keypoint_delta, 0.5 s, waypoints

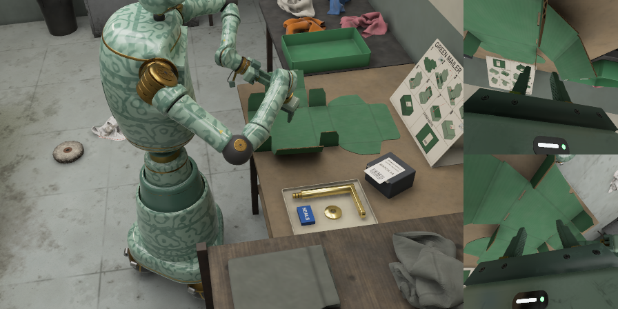R 109 1130 1483, -1 93 38, -84 -21 49, 60. L 86 1159 1742, 81 58 0, -1 1 100, 40. Base. Camera 1282, -4 66 75, 100 6 0

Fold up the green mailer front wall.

R466535577512479554487507482 L445547479525446513529450513 B500500500
